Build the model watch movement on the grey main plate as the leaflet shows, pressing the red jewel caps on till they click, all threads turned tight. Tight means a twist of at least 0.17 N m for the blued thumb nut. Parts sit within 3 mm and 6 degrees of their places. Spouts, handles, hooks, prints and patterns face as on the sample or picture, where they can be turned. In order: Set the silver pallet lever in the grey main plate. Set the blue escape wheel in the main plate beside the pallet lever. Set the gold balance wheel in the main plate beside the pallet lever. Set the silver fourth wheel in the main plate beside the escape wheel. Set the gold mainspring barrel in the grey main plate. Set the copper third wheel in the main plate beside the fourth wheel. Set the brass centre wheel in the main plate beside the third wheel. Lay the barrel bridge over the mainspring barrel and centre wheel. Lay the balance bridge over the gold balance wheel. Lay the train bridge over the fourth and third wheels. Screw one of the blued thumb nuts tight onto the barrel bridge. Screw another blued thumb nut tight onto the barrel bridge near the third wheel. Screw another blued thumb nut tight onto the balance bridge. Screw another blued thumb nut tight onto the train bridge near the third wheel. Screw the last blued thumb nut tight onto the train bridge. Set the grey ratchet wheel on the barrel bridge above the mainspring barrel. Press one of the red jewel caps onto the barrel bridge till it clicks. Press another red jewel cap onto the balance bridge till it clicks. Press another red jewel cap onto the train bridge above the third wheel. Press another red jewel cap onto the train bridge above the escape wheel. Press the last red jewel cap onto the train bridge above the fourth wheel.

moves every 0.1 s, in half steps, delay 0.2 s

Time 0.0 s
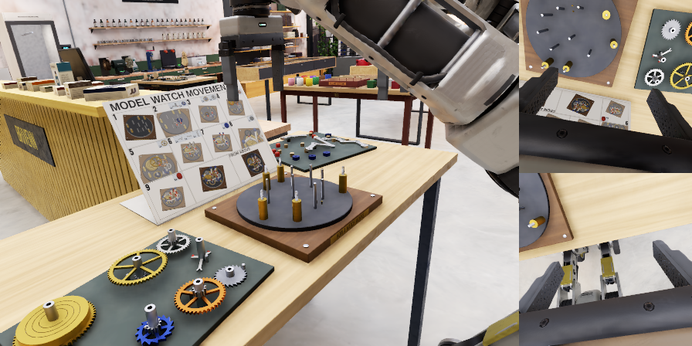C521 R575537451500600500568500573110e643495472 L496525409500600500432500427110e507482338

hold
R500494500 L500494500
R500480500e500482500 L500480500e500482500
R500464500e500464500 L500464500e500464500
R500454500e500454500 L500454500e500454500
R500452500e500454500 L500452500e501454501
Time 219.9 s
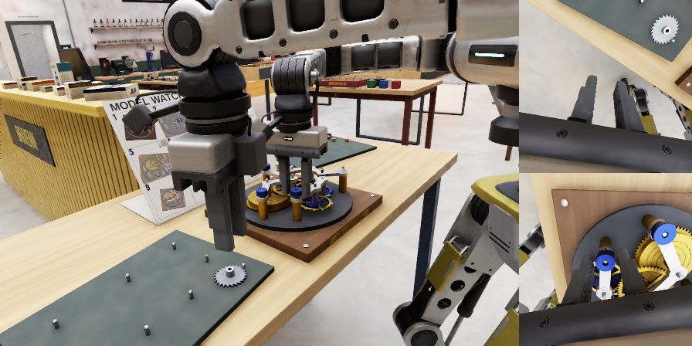C521 R512572399500600500412500548031e536515467 L488555333500600500538500592022e553495304

hold
hold
R500500500500508500500
R500500500500546500500
R500500500500588500500
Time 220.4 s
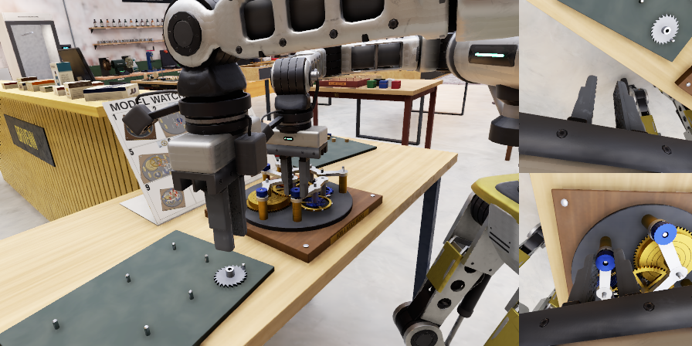C521 R512572399500600500413500549022e536515467 L488555333500600500538500592022e553495304

R500500500500608500500
R500500500500612500500e500492503
R500500500500612500500
R500500500500612500500
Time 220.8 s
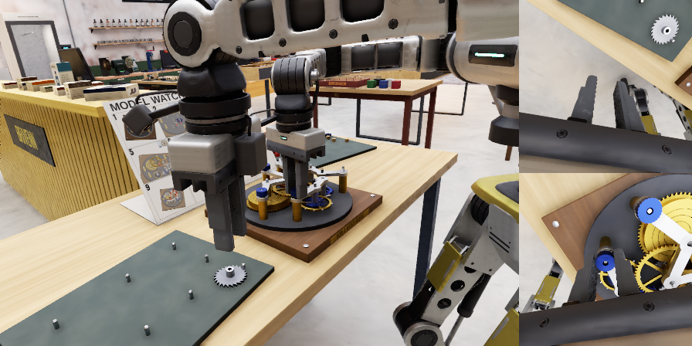C521 R512572399500600500459500591022e536515467 L488555333500600500538500592022e553496304

R500500500500610500500
R501500499500610500500
R501500499500612500500
R501500499500612500500
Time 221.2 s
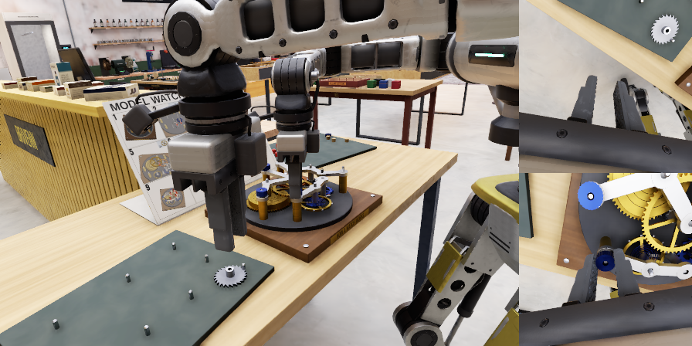C521 R512572399500600500539500592022e536514467 L488555333500600500538500592022e553496304

R501500499500612500500
R501500499500612500500
R501500499500612500500
R501500499500612500500
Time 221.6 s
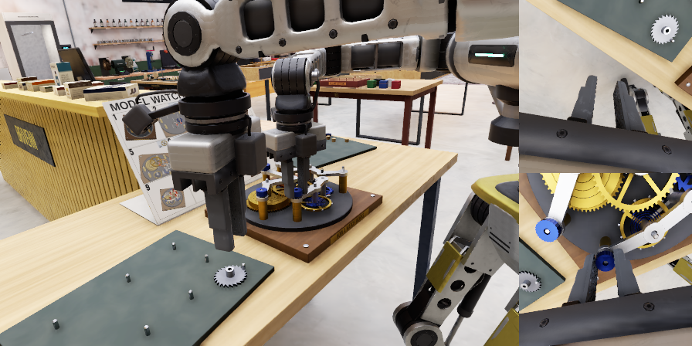C521 R512572400500600500595500532022e536514467 L488555333500600500538500592022e553496304

R501500499500610500500
R500500500500610500500
R500500500500612500500
R500500500500612500500
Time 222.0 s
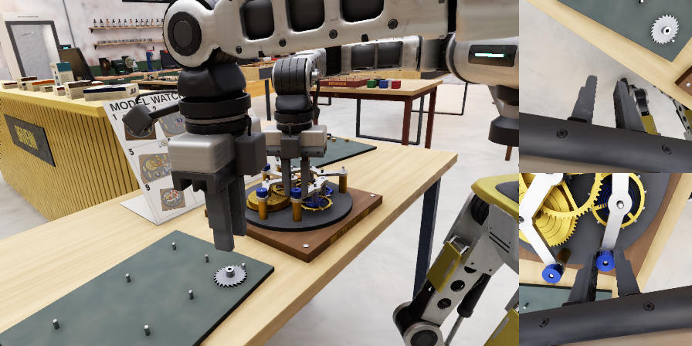C521 R512572400500600500588500452022e536515467 L488555333500600500538500592022e553496304

R500500500500612500500
R500500500500612500500
R500500500500612500500
R500500500500612500500
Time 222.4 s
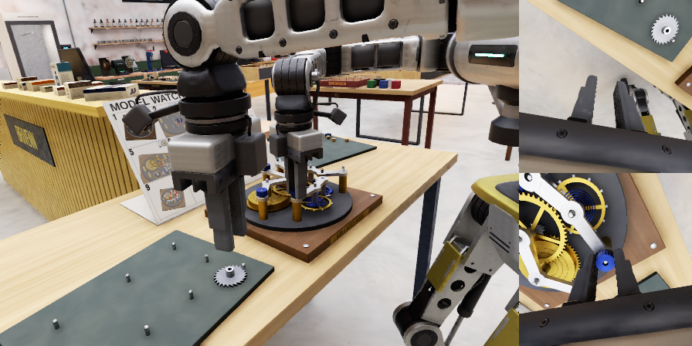C521 R512572399500600500524500403022e536515467 L488555333500600500538500592022e553496304

R500500500500612500500
R500500500500612500500
R500500500500612500500e499490501
R500500500500612500500
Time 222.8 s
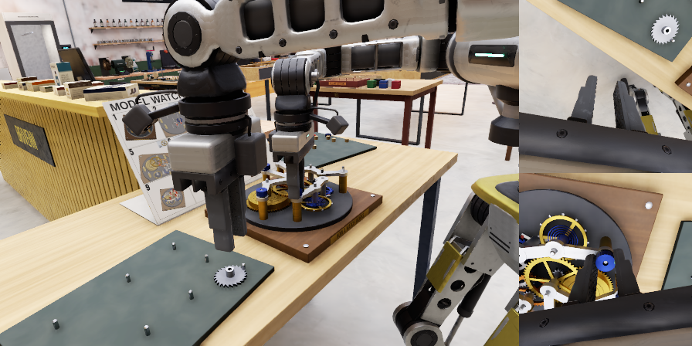C521 R512572399500600500444500417022e536515467 L488555333500600500538500592022e553496304

R500500500500610500500
R500500500500604500500
R500500500500566500500
R500500500500524500500
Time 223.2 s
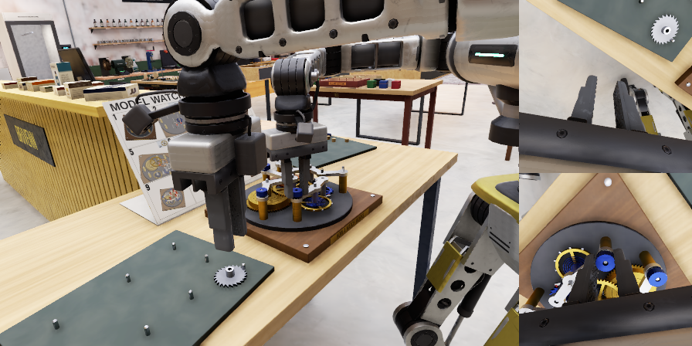C521 R512572399500600500400500494022e536514467 L488555333500600500538500592022e553495304

hold
hold
R500500500500500500510
R500500500500500500509
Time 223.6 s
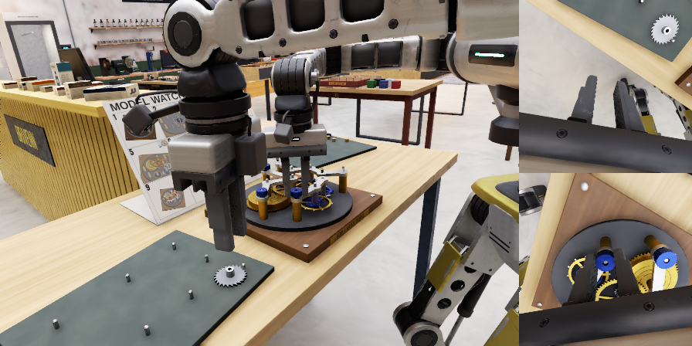C521 R512572399500600500400500505022e536514467 L488555333500600500538500592022e553495304

hold
hold
R500500500500492500500
R500500500500454500500
